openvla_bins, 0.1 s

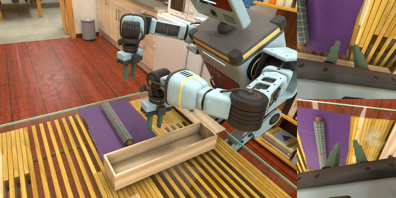R -87 -104 1020, -8 85 53, 67 -35 66, 33. L 23 108 906, -7 85 52, 88 -19 44, 32. Base. Camera 617, 5 -85 -53

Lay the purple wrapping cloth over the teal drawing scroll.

128 138 134 127 140 135 75 128 128 128 128 128 128 75 128 128 128
